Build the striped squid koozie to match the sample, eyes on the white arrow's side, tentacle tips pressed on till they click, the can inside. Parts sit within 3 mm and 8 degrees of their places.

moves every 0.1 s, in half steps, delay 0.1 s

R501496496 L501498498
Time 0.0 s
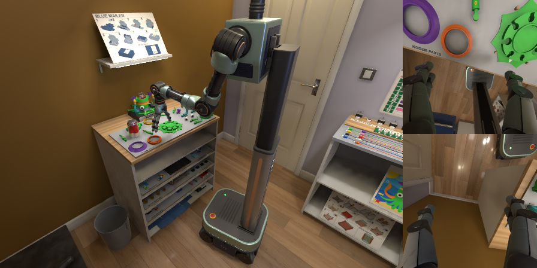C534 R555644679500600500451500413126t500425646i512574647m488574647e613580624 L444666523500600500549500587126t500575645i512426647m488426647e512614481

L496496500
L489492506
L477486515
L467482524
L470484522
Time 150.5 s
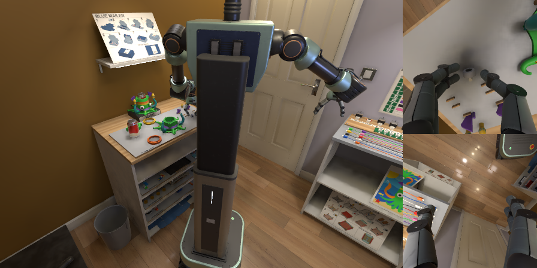C534 R698644524500600500403500525126t500425646i512574647m488574647e660581454 L487688600502600496403501477038t500528645i512473646m488473647e473612526

L499512497501502498500
L498504499
L496500499500500500500
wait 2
Lt500496500i500504500m500505500
Lt500495500
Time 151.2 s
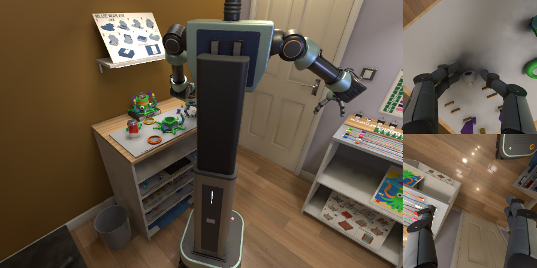C534 R698644524500600500403500524126t500425646i512574647m488574647e660581454 L487690600503600496403501477037t500528645i512474646m488474647e473611526

Li500505500m500505500
Lt500495500i500504500m500505500
Lt500496500i500504500m500505500
Lt500499500i500500501m500501500
Lt500497499i500502499m500503499
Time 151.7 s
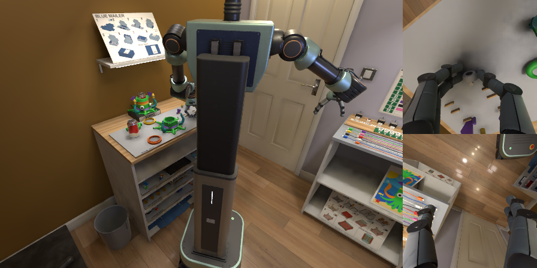C534 R698644524500600500403500525126t500425646i512574647m488574647e660581454 L487690600503600496403501477025t500521645i512480647m488480647e473611526

Lt500494498i500504499m500505498
Lt500492497i500506498m500507498
hold
Lt500493498i500504499m500508498
hold
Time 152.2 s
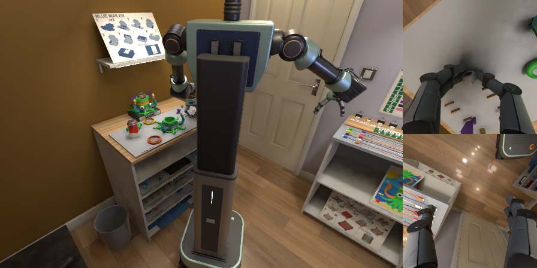C534 R698644524500600500403500525126t500425646i512574647m488574647e660581454 L487690600503600496403501477020t500519644i512485645m488480647e473611526

hold
L498492499m500510497
L498484499i500501500
L496466499
L497444497
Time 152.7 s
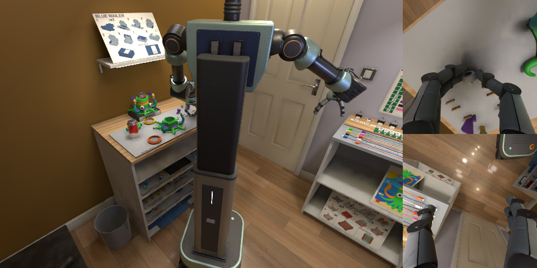C534 R698644524500600500403500525126t500425646i512574647m488574647e660581454 L487686600503600496403501477018t500519645i512487645m488480647e473612525

L494418493498502499500
L488402487496504499500
L471408465493508495500
L451430438488514493500
L436462417484520492500
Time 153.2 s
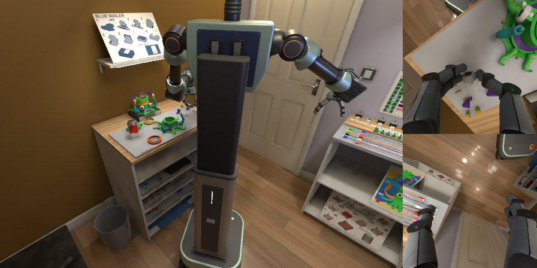C534 R699645524500600500403500524126t500425646i512574647m488574647e660581454 L482664592505599491401503483018t500519645i512487645m488480647e462613519

L424486403482524491500
L420498397480524490500
L418502397478526491500
L422502398477524493500
L426506404481520495500
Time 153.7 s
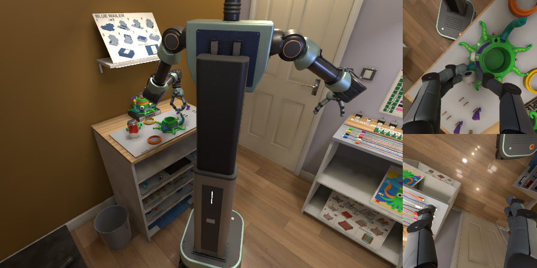C534 R698644523500600500403500525126t500425646i512574647m488574647e660581454 L462663565508596472401510505018t500519645i512487645m488480647e435608504

L438518417484516496500
L451530433489512496500
L467538457494506498500
L483538478
L493530491
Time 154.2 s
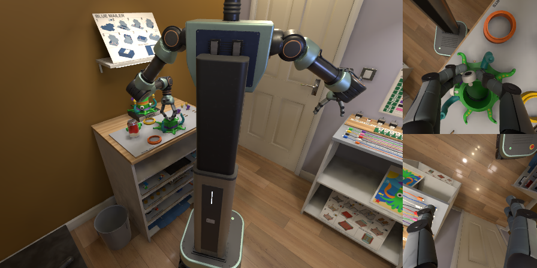C534 R698644523500600500403500525126t500425646i512574647m488574647e660581454 L450671549507593464402513513018t500519645i512487645m488480647e425602495

L497518497
hold
L499500497
hold
hold
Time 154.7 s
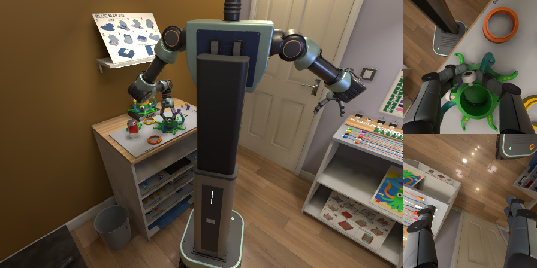C534 R698644524500600500403500525126t500425646i512574647m488574647e660581454 L450673549507593464402513513018t500519645i512487645m488480647e426603495

L499502497500502500500
L499506497
L501506498500502500500
L501504498
L499504497
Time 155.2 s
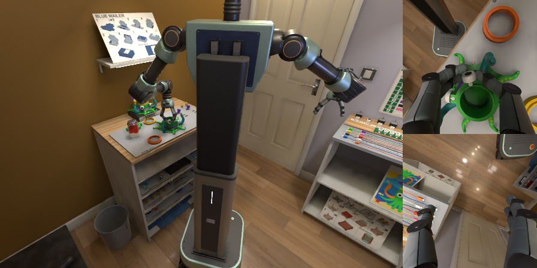C534 R698644524500600500403500525126t500425646i512574647m488574647e660581454 L450675549507593463402513514018t500519645i512487645m488480647e427604495

hold
L499502497502500501500
L499502497504500500500
L498504495513500501500
L498502493518500503500
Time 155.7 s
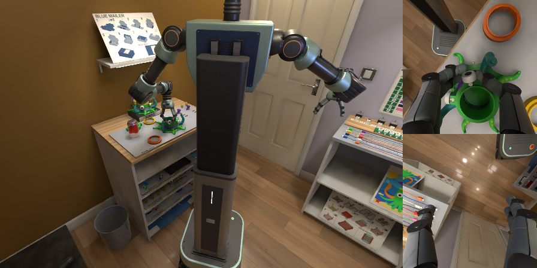C534 R698644524500600500403500525126t500425646i512574647m488574647e660581454 L450676549506594468402511515018t500519645i512487645m488480647e426603493

L500502494513500501500
L499500497
hold
hold
L498504495514500503500
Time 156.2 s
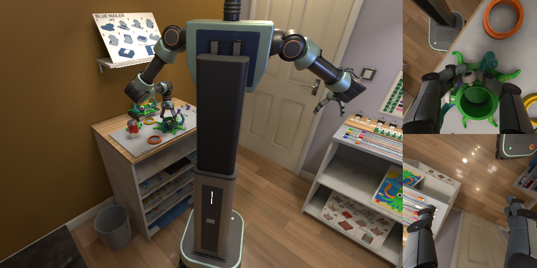C534 R698644524500600500403500525126t500425646i512574647m488574647e660581454 L450676548506596473402510516018t500519645i512487645m488480647e424601490

L497508490526500504500
L500508489529500503500
L499508491525500503500
L500512494517500500500
L499514497511500500500
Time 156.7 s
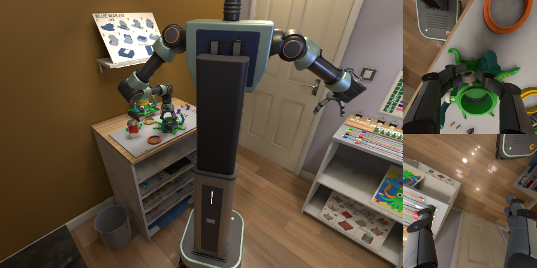C534 R698644523500600500403500525126t500425646i512574647m488574647e660581454 L450679547503600494402503517018t500519645i512487645m488480647e419596481

L500512500506500500500
L499510497
L499508497t500494499m500511497
L499504497
hold
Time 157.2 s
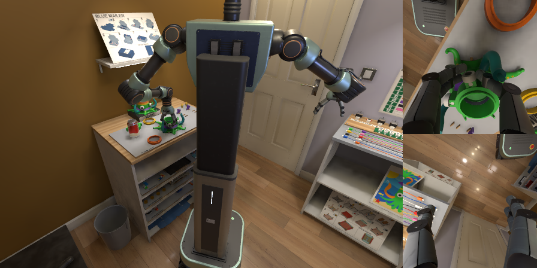C534 R698644524500600500403500525126t500425646i512574647m488574647e660581454 L451682547502600497402503517018t500519645i512487645m488480647e420597479

hold
L498500499t500495499m500507498
Lt500498499m500502499
Lt500501500i500499500m500499500
Lt500502500i500498500m500498500
Lt500504500i500496500m500497500
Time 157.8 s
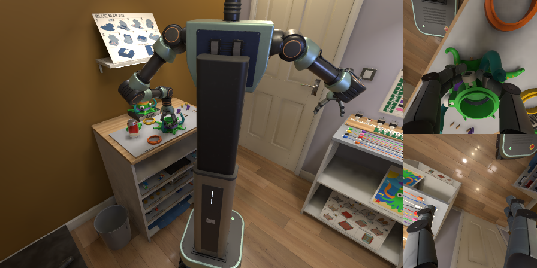C534 R698644524500600500403500525126t500425646i512574647m488574647e660581454 L450682547502600497402503517021t500520646i512486645m488479647e420598479

Lt500505500i500495500m500496500
Lt500505500i500492501m500496500
Li500492502
hold
Li500496501
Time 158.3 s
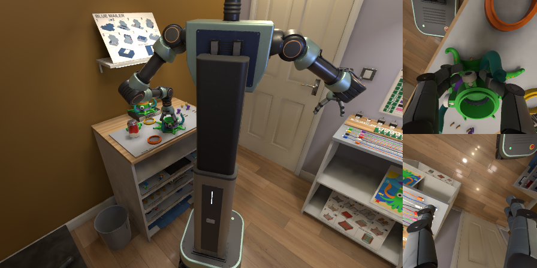C534 R698644524500600500403500525126t500425646i512574647m488574647e660581454 L450682547502600497402503517034t500526646i512477646m488474647e420598479

hold
hold
L498492499t500508500i500491500m500493500
L496482500t500516500i500483500m500484500
L484468507500498500500t500523500i500476500m500477500
L470458521500494500500t500526500i500473500m500473500
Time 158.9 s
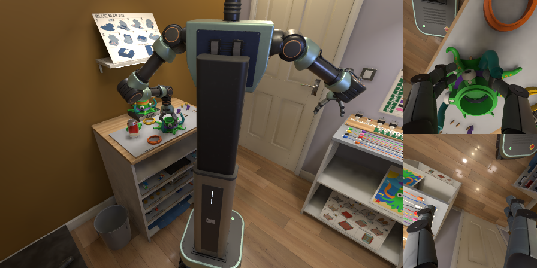C534 R698644524500600500403500525126t500425646i512574647m488574647e660581454 L449678548502600497401503517062t500540646i512461647m488461647e416594481

L445464541502484501500t500520499m500480499
L423476560502472501500t500512499
L409486572502462501500
L405494577502456501500i500498500
L404500574503456503500
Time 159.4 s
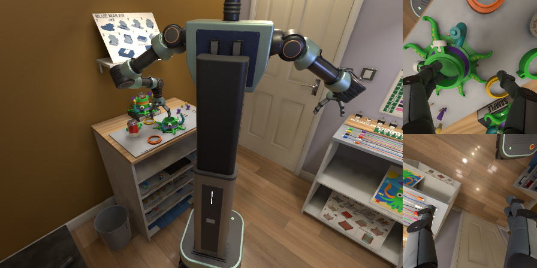C534 R698644524500600500403500525126t500425646i512574647m488574647e660581454 L429673564502600498401502488101t500560645i512442647m488441647e408583495

L408502569503460503500
L420514561503466503500
L429530554501472503500
L454544534501484503500
L476550516
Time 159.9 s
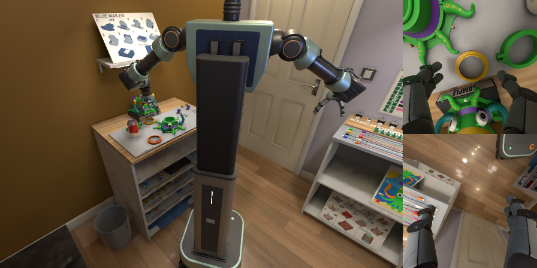C534 R698644524500600500403500524126t500425646i512574647m488574647e660581454 L408678580501600500408501460102t500560645i512441647m488441646e416591506

L491540505
L498524499
L499510497
hold
L501500498500500500500
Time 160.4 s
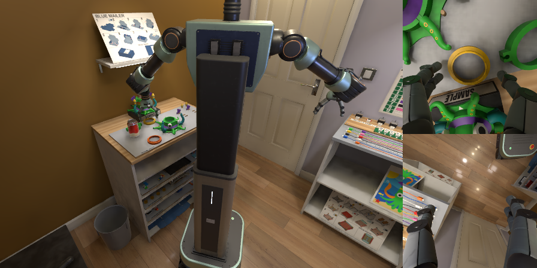C534 R698644523500600500403500524126t500425646i512574647m488574647e660581454 L407685581500600500408500461102t500560645i512441647m488441646e421595509

hold
hold
L499508497
L499516497
L501522498
L501524498
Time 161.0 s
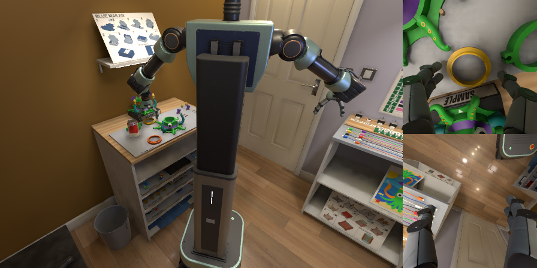C534 R698644524500600500403500525126t500425646i512574647m488574647e660581454 L407688581500600500408500461102t500560645i512441647m488441646e423597510

L501520498
L498512499
hold
hold
hold
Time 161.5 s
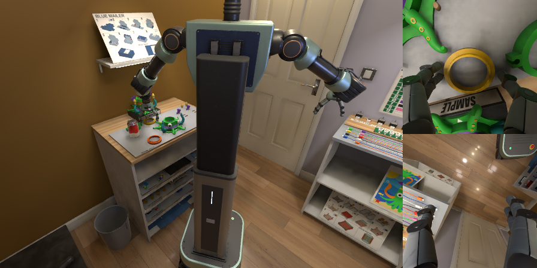C534 R698644524500600500403500525126t500425646i512574647m488574647e660581454 L407692581500600500408500461102t500560645i512441647m488441646e425598512

Lt500493500i500504500m500505500
hold
Li500504500m500505500
Lt500498500i500505500m500506500
Li500505500
Lt500499500i500505500m500506500
Lt500498500i500505500m500501500
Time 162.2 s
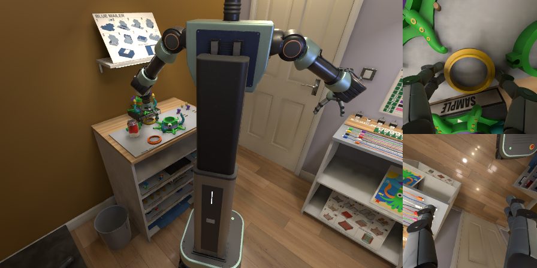C534 R698644524500600500403500525126t500425646i512574647m488574647e660581454 L407692581500600500408500461089t500554645i512447646m488448646e425598512

Lt500502500i500506500
Li500506500
Li500506500
Li500506500
Lt500497500i500502500m500502500
Lt500491501i500505501m500506501
Lt500486501i500508501m500510501
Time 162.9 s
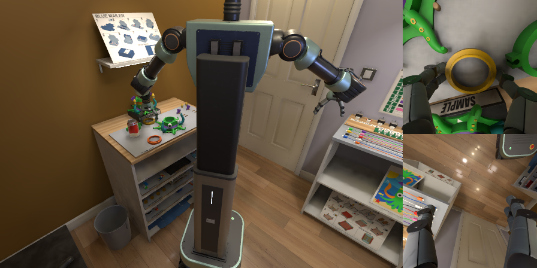C534 R698644524500600500403500525126t500425646i512574647m488574647e660581454 L407691581500600500408500461088t500554645i512451646m488449646e425598512

Lt500484500i500512500m500512500
Li500513500
Li500514500m500512500
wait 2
L498492493
L499482487
L499466487
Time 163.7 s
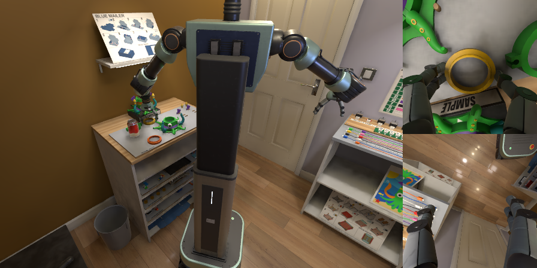C534 R698644524500600500403500525126t500425646i512574647m488574647e660581454 L407690580500600500408500461085t500553646i512451647m488451647e423597509

L500452489
L506436491
L520424488
L554436478
L586462467
